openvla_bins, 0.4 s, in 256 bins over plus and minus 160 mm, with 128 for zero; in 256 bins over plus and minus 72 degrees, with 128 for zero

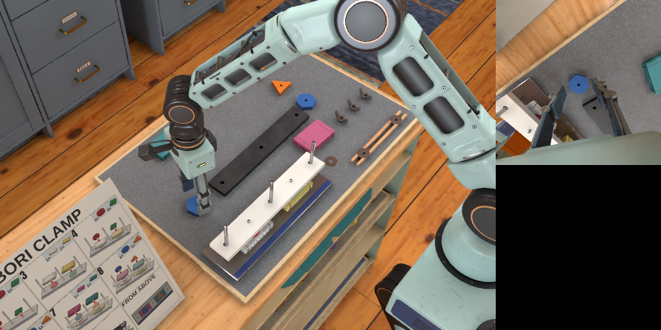R -111 62 1224, 0 62 79, -51 -68 53, 59. Base. Camera 1064, 0 -62 -79

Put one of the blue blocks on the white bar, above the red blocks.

128 139 142 128 128 128 109 128 128 128
